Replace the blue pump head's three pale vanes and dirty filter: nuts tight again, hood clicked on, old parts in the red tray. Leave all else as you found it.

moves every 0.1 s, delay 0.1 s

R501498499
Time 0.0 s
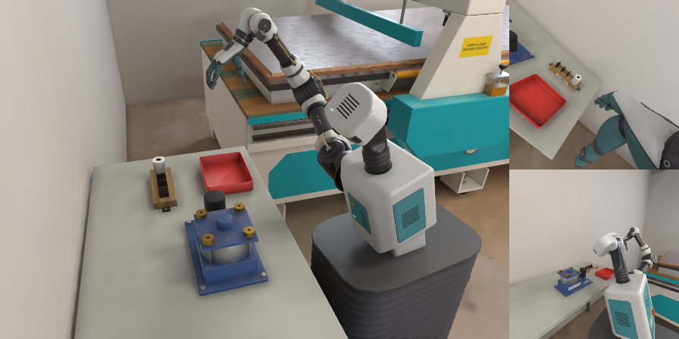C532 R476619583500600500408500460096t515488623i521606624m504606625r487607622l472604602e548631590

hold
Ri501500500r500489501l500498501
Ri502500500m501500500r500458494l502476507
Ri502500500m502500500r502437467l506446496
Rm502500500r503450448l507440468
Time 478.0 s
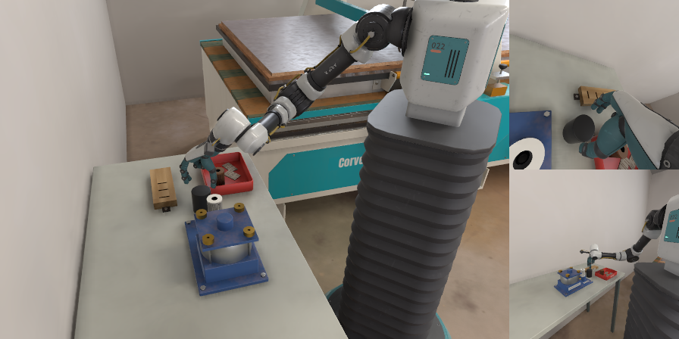C532 R459661494500600500407500536068t515505625i524588626m506589625r490540566l478539559e532620550

hold
hold
hold
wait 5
R501506498
R501513498
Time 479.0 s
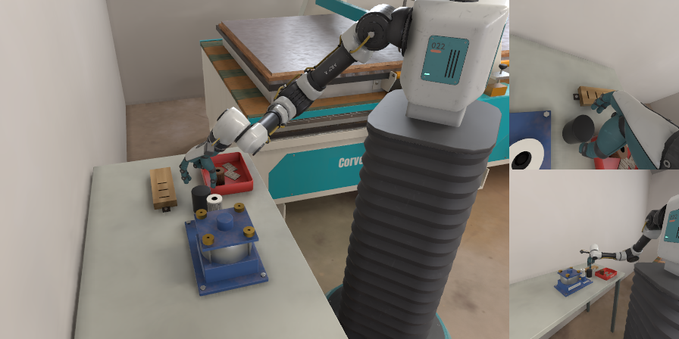C532 R459661494500600500407500536068t515505625i524588626m506589625r490540566l478539559e532620550

R502516498
R501515499
R501515499
R501515500
R501513500
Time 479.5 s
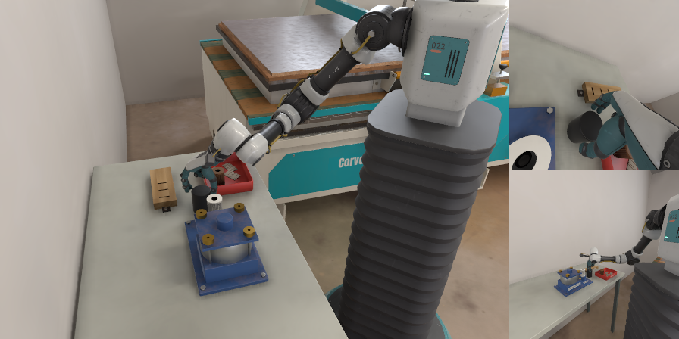C532 R459670494500600500407500536068t515505625i524588626m506589625r490540566l478539559e536625546

R501510500t500506500i500495500m500494500
R501506499t500512500i500489500m500488500
R501502499t500512500i500489500m500488500
Rt500505500i500494500m500497500
Rt501513498i499496499m500495498r500500499l501500499
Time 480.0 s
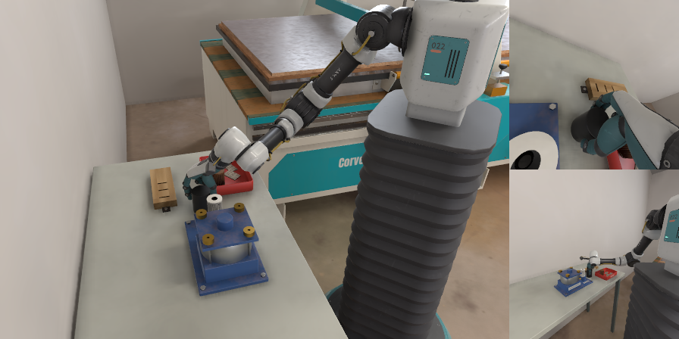C532 R459675494500600500407500536053t515512625i524580626m506580626r490540566l478539559e538627544

Rt502529494i499489498m500489497r500500497l501500497
Rt503539489i498482497m499482495
R501497500i498481497r500500497l501500497
R501491500t503539488i498477496m500478494r500500497
R501483499r500500497l500500498
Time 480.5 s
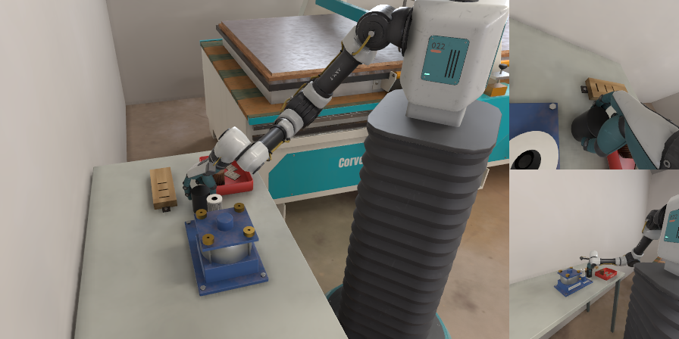C532 R460675494500600500407500536050t516515624i524580625m505580625r490540563l479540556e538627545

R502478496500498500500r500500497l500500498
R504475493500497500500
R506466489500496500500t503540487i497479495r500501497l500501498
R508457485500494500500
R510454482500493500500
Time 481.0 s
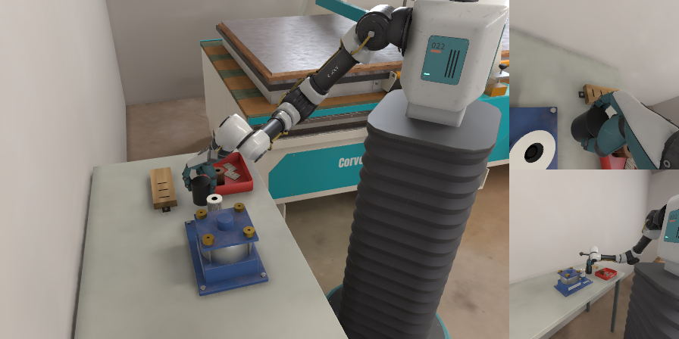C532 R461663491500600500405500533049t515515624i524579625m506579625r490540559l479540553e535623547

R511457480500494499500i498479496r499501499l500501499
R512465477500495499500
R513477475501495500500
R515489472501495500500r500501499
R516498470500495500500
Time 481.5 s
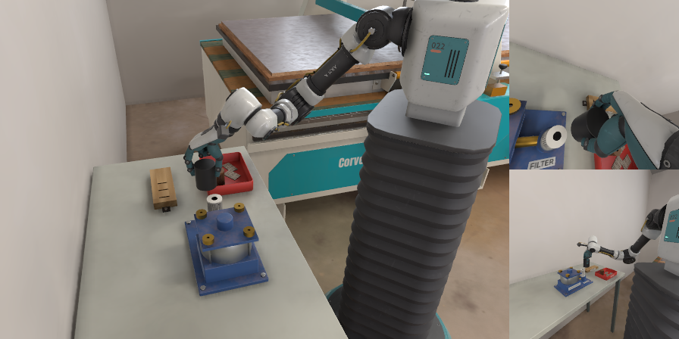C532 R467643479500600501402500521049t515515624i525579625m506579625r490541557l478541552e534626535

R514502474500496500500
R510503482
R505502491500499500500
R502500498
hold
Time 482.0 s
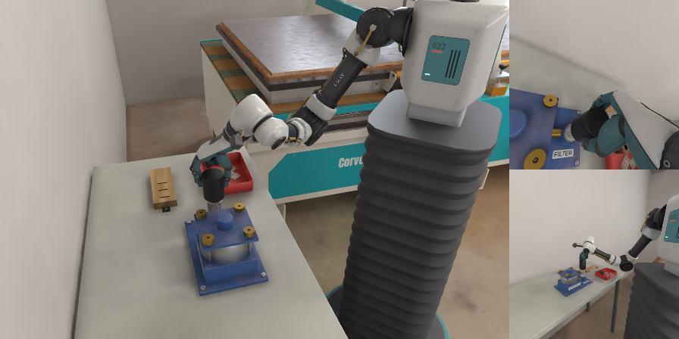C532 R472645469500600501401500516049t515515624i525579625m506579625r490542556l478541551e540631524

hold
hold
hold
R502500500499500500500
R501503501
R501507501499500500500
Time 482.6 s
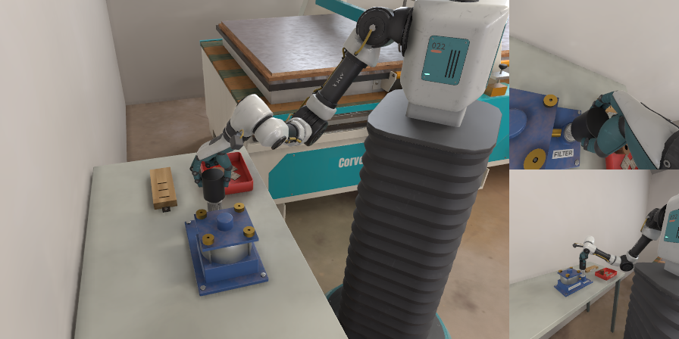C532 R472645469500600500401500516049t515515624i525579625m506579625r490542556l478541551e540631524

R501510500
R502512500
R502513499
R501516499
R501519500
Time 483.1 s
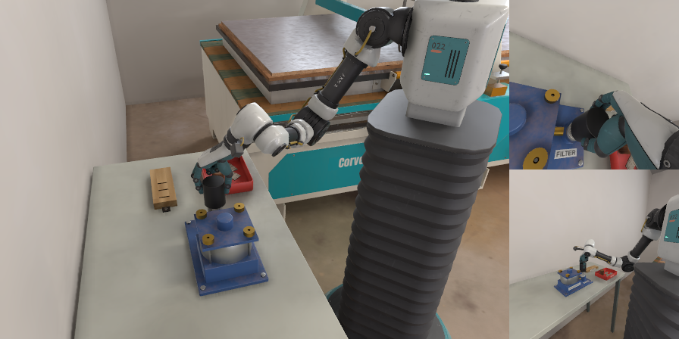C532 R473651469501600499401501516049t515515624i525579625m506579625r490542556l478541551e542632526

R501519500
R501516500
R501508500
hold
hold
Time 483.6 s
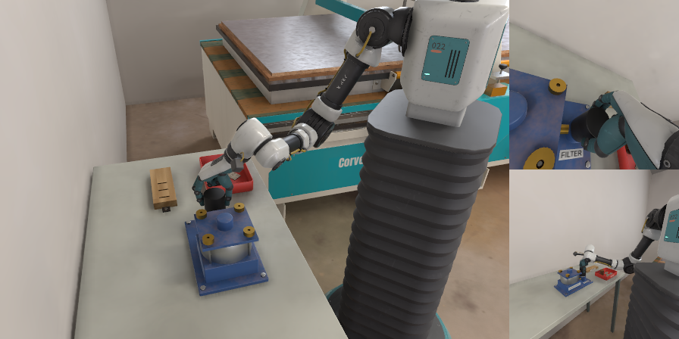C532 R472661470501600499401501516049t515515624i525579625m506579625r490542556l478541551e546634527

hold
R501502500
R501507500
R501509499
R501508499
R502512500
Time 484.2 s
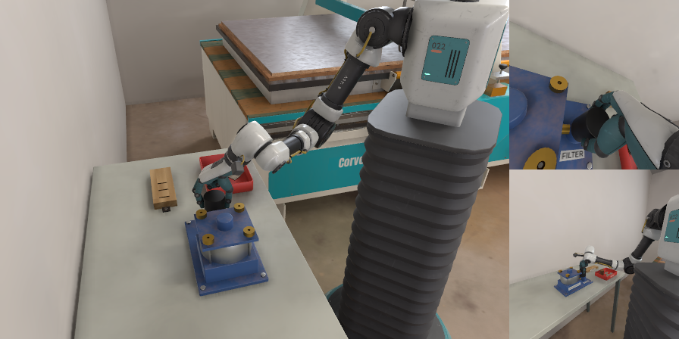C532 R472663469500600499401500516049t515515624i525579625m506579625r490542556l478541551e546634527

R502516500
R501519500
R501521500
R502522500
hold
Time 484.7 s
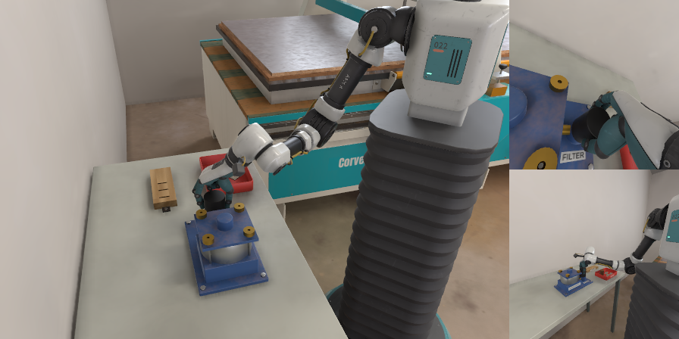C532 R472664470498600498401499516049t514513624i524578625m506578624r490542556l478541551e547634527

hold
hold
R503510500
R503501500
R503498500
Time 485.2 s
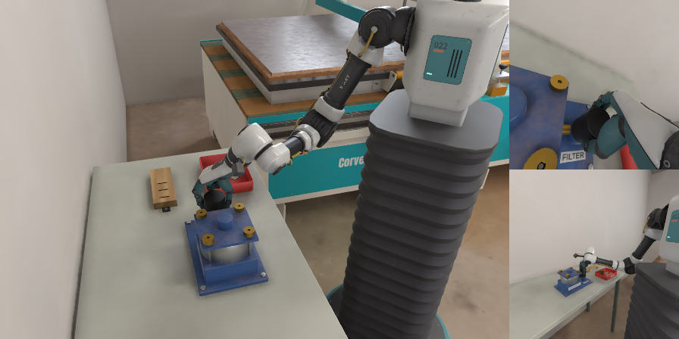C532 R472663470499600499401499516049t514513624i525577625m506578624r490542556l478541551e547634527

R503496500
hold
hold
Rt503532493i498485498m500485497r500501499
R502497499500501499500t501511499i499495499m500494499r500501500
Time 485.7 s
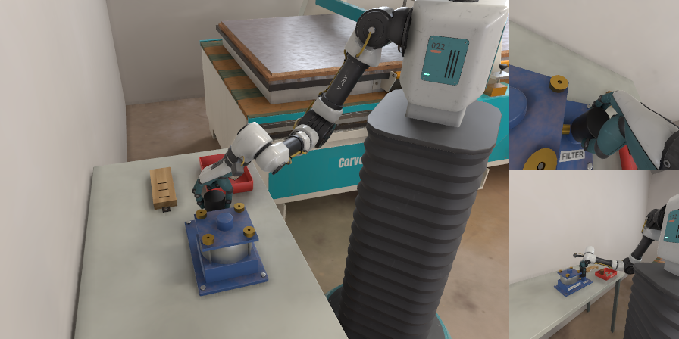C532 R472663470500600499401500516050t515514624i525578625m506578625r490542556l478541551e547635527

Rt500498500i500501500m500501500r500499500
Rt500496500i500502500m500502500r500499500
Rt500495500i500504500m500504500
Rt500490500i499511500m500511500r500500503l500499501
Rt500493500i498511500m500512500r500499504l500498505
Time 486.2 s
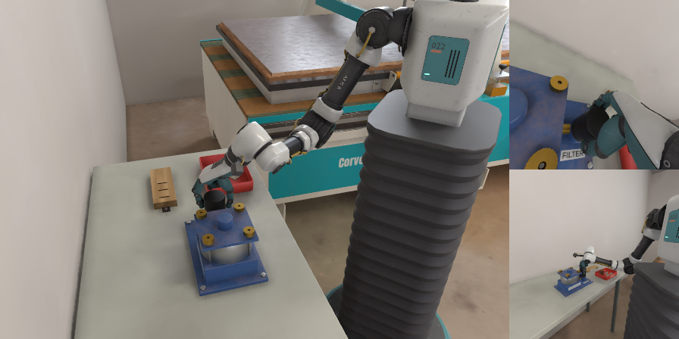C532 R472663469501600500401501517059t514509624i525583625m506583625r490542556l478541551e547634526

Rt501497500i499504500m500505500r500499508l500499504
Rt501501500m500498500
Rl501500502
R501499500i500499500r500500502
Rt500501500l500500502
Rl500500502
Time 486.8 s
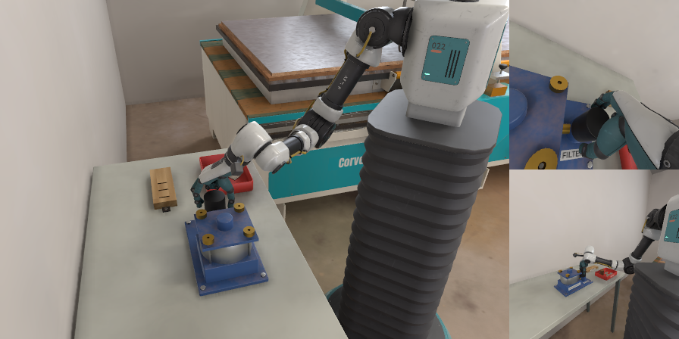C532 R472663470501600499401501517069t515505624i524589626m506589625r490540565l479540557e546634526

hold
hold
R501489500l500499501
R501479500
R501474500
R501473500
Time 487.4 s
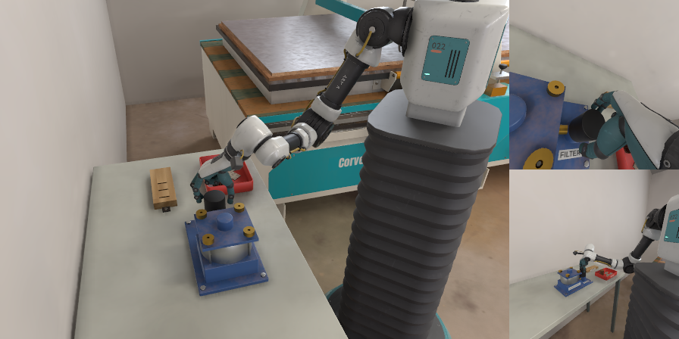C532 R472657470501600499401501517069t515505624i524589626m506588625r490540566l478539559e545634527

R503473502500498500500l501500500
R506473505500497500500
R512469511500496500500
R517465517501495500500
R520467520501495500500
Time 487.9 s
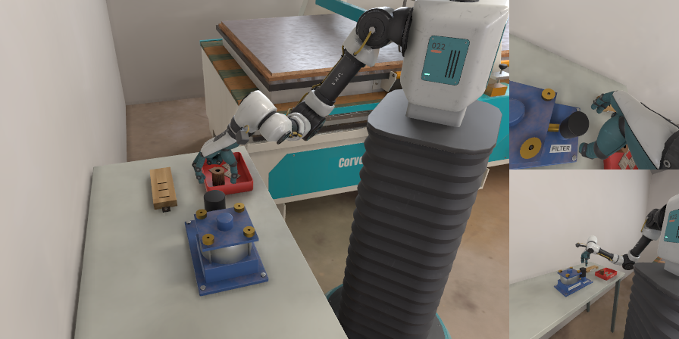C532 R476642473500600499401500512069t515505624i524589626m506588625r490540566l479539559e539630531

R520473520500496500500
R517483515500497500500
R513491510500497500500
R508496505
R504498500
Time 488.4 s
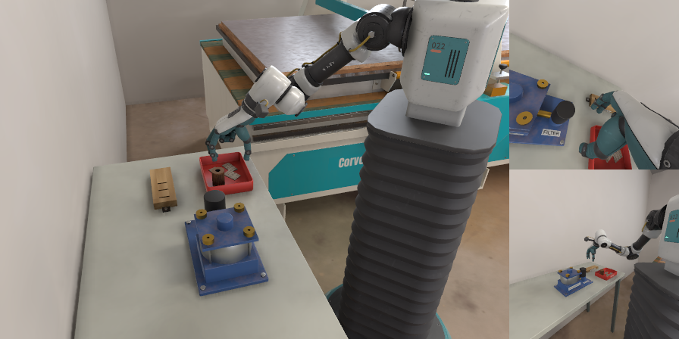C532 R484633483499600500400499505069t515505624i524589626m506588625r490540566l479539559e529616552

hold
hold
R501499498
hold
hold
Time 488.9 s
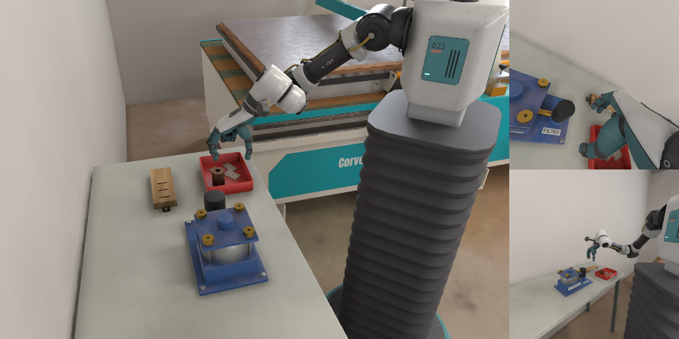C532 R484633483500600500400500505069t515505624i524589626m506588625r490540566l479539559e527613555

hold
hold
hold
R501499496
hold
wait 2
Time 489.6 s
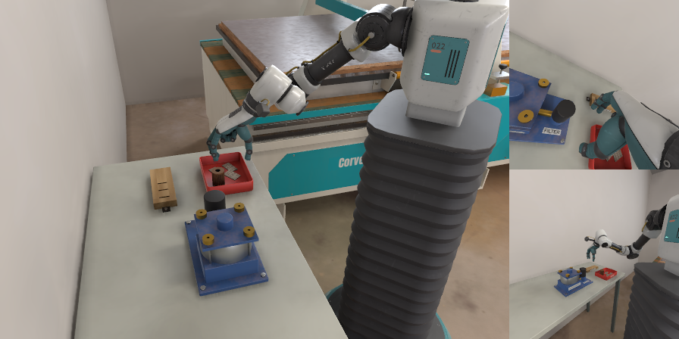C532 R484633482500600500400500505069t515505624i524589626m506588625r490540566l479539559e528615553

hold
hold
R502499498
hold
hold
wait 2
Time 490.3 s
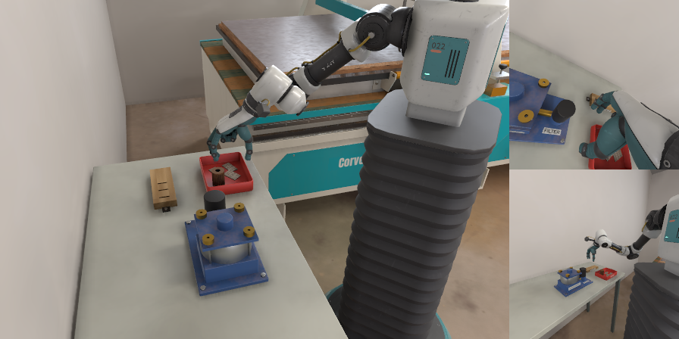C532 R484633482500600500400500505069t515505624i524589626m506588625r490540566l479539559e529615553

hold
hold
hold
hold
hold
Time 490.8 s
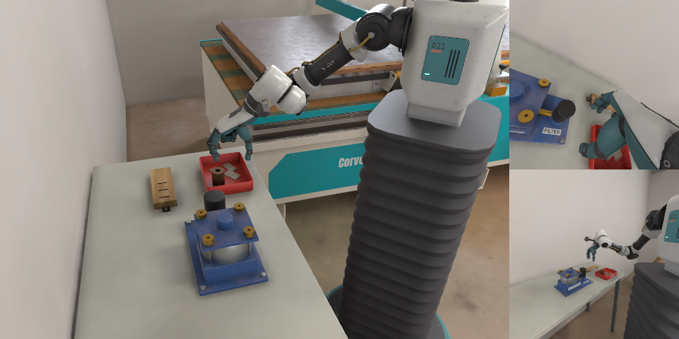C532 R484633482500600499400500505069t515505624i524589626m506588625r490540566l479539559e529615553

done
